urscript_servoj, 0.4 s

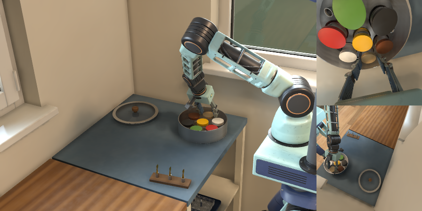R joints -25 54 -49 116 19 17 63, 457 -257 66, 2 -54 -84, 100 4 0, 57. Torso joints 381. Base. Camera -254 1245 990, 48 -74 -47, -85 -52 -5
servoj([-0.4378, 0.9426, -0.8504, 2.0180, 0.3273, 0.2948, 1.1022])
rq_move(150)
set_torso([0.381])
set_base([0.000, 0.000, 0.0000])

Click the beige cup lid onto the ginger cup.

servoj([-0.4572, 0.9155, -0.8768, 2.0251, 0.3153, 0.3188, 1.0977])
